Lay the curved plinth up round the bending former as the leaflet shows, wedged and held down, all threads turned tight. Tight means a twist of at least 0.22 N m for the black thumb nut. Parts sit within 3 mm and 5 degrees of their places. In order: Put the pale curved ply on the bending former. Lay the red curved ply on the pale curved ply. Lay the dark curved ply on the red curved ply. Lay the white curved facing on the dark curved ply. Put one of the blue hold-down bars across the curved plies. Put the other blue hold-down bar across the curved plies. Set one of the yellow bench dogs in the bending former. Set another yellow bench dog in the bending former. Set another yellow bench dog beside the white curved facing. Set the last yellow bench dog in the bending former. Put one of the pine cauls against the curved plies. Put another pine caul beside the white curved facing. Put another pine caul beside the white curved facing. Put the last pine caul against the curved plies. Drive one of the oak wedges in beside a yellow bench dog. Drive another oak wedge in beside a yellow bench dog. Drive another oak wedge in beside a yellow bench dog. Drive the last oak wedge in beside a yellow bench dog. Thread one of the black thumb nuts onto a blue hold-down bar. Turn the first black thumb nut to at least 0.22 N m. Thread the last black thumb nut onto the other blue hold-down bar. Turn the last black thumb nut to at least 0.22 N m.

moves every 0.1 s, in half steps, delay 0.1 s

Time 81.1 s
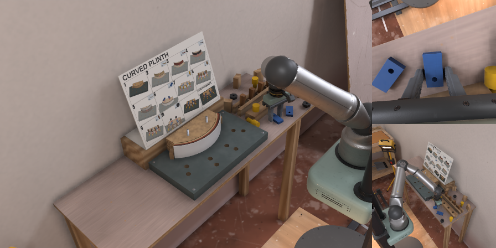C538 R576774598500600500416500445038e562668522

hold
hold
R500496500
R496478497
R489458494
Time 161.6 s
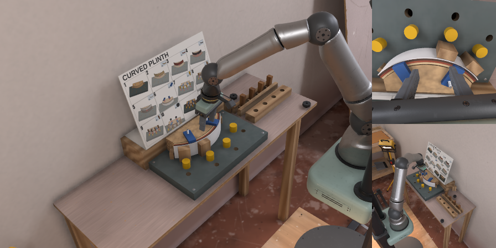C538 R506736553487599507454500411053e596639541

R555510608500444498500
R550516613500446498500
R543520616500450500500
R537524615500456500500
R535528617500460500500
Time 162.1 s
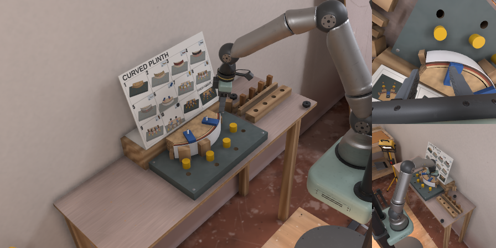C538 R520739584485599500503500400053e603640556

R533528616500462500500
R532526612500458500500
R528526599502448500500
R520524575502436500500
R509522549502424498500
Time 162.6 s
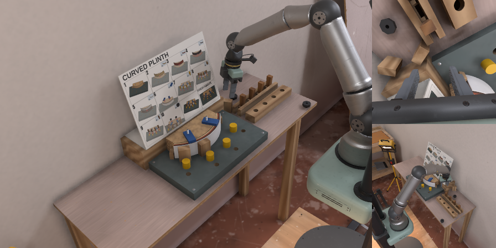C538 R529747613487599493546500411053e604648575

R499524528502418498500
R493528517500418500500
R492528513500430500500
R493520507500450500500
R494510501500470500500
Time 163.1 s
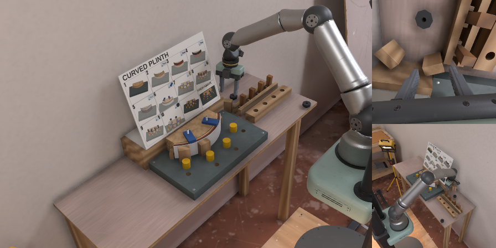C538 R528753619495599487593500462053e602658586

hold
hold
hold
hold
R500514498
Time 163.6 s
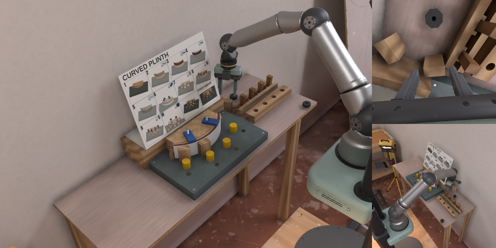C538 R527754620496599486596500470053e601659587

R499526494500502500500
R499534494
R499534494
R499526496
R498516498
